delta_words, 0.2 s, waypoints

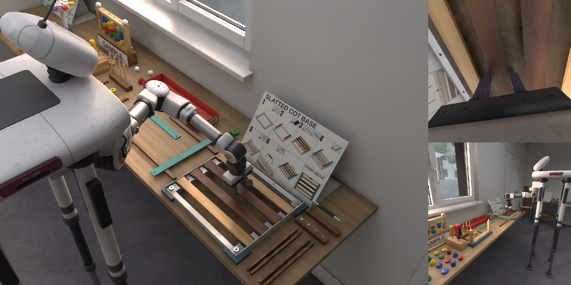R 105 1266 1100, 12 99 10, -74 16 -65, 37. Base. Camera 1310, 0 68 73, 100 0 0

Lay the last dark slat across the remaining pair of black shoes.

R down 4 tipnear 4 tipleft 5 close 10 B500500500
